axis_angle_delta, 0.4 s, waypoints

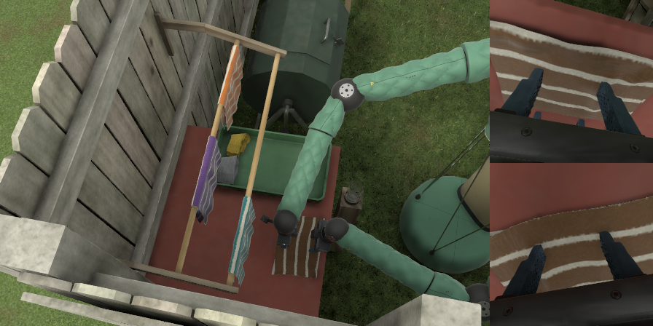R 968 -140 40, 0 0 -100, -59 -81 -1, 66. L 877 -77 44, 28 -19 -94, 58 82 1, 66. Base. Camera 1178 285 1820, -10 -40 -91, -91 41 -8

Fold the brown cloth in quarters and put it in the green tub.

right position: 0.1 0.3 -0.1; rotation: -0.50 0.87 -0.05 0.3
left position: 0.1 0.4 -0.1; rotation: -0.84 0.54 -0.07 0.3
base: 0.0 0.0 -0.1
